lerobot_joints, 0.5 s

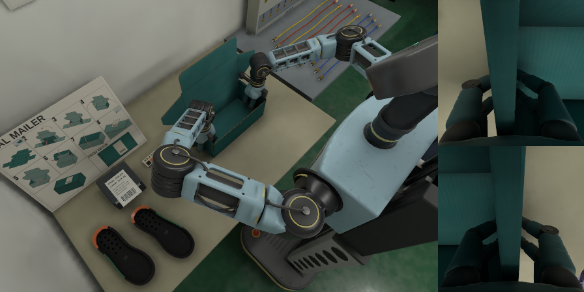R joints 74 37 -92 94 -103 80 -32, 481 -140 834, 0 0 -100, 0 -100 0, 8, tips 19 -12 131, 19 12 131, -19 12 131, -19 -12 131. L joints 98 31 -123 94 -84 62 -31, 480 144 833, 0 1 -100, 0 -100 -1, 8, tips 19 10 132, 19 -14 131, -19 -14 131, -19 10 131. Torso joints 691. Base. Camera 87 436 1722, 35 -33 -88, -70 -72 -1
{"right_j1.pos": 74.5, "right_j2.pos": 37.2, "right_j3.pos": -91.7, "right_j4.pos": 94.0, "right_j5.pos": -103.5, "right_j6.pos": 79.6, "right_j7.pos": -31.8, "right_grip.pos": 7, "right_thumb_x.pos": 18.6, "right_thumb_y.pos": -12.2, "right_thumb_z.pos": 131.3, "right_index_x.pos": 18.6, "right_index_y.pos": 11.9, "right_index_z.pos": 130.9, "right_middle_x.pos": -18.6, "right_middle_y.pos": 11.9, "right_middle_z.pos": 130.9, "right_ring_x.pos": -18.6, "right_ring_y.pos": -12.2, "right_ring_z.pos": 131.0, "left_j1.pos": 98.1, "left_j2.pos": 31.1, "left_j3.pos": -122.8, "left_j4.pos": 93.8, "left_j5.pos": -84.4, "left_j6.pos": 61.8, "left_j7.pos": -30.6, "left_grip.pos": 7, "left_thumb_x.pos": 18.8, "left_thumb_y.pos": 10.1, "left_thumb_z.pos": 131.7, "left_index_x.pos": 18.6, "left_index_y.pos": -14.1, "left_index_z.pos": 131.3, "left_middle_x.pos": -18.6, "left_middle_y.pos": -14.1, "left_middle_z.pos": 131.4, "left_ring_x.pos": -18.6, "left_ring_y.pos": 10.2, "left_ring_z.pos": 130.9, "t1.pos": 690.9, "forward.pos": 0.0, "left.pos": 0.0, "turn_left.pos": 0.0}

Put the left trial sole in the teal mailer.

{"right_j1.pos": 74.5, "right_j2.pos": 37.2, "right_j3.pos": -91.7, "right_j4.pos": 94.1, "right_j5.pos": -103.6, "right_j6.pos": 79.6, "right_j7.pos": -31.7, "right_grip.pos": 36, "right_thumb_x.pos": 18.7, "right_thumb_y.pos": -28.2, "right_thumb_z.pos": 131.3, "right_index_x.pos": 18.6, "right_index_y.pos": 28.9, "right_index_z.pos": 131.0, "right_middle_x.pos": -18.6, "right_middle_y.pos": 28.9, "right_middle_z.pos": 130.9, "right_ring_x.pos": -18.6, "right_ring_y.pos": -29.2, "right_ring_z.pos": 131.0, "left_j1.pos": 98.1, "left_j2.pos": 31.3, "left_j3.pos": -122.7, "left_j4.pos": 93.9, "left_j5.pos": -84.3, "left_j6.pos": 61.6, "left_j7.pos": -30.8, "left_grip.pos": 36, "left_thumb_x.pos": 18.8, "left_thumb_y.pos": 27.9, "left_thumb_z.pos": 131.2, "left_index_x.pos": 18.6, "left_index_y.pos": -27.9, "left_index_z.pos": 131.2, "left_middle_x.pos": -18.6, "left_middle_y.pos": -28.3, "left_middle_z.pos": 131.3, "left_ring_x.pos": -18.6, "left_ring_y.pos": 28.2, "left_ring_z.pos": 129.9, "t1.pos": 690.9, "forward.pos": 0.0, "left.pos": -0.1, "turn_left.pos": 0.0}
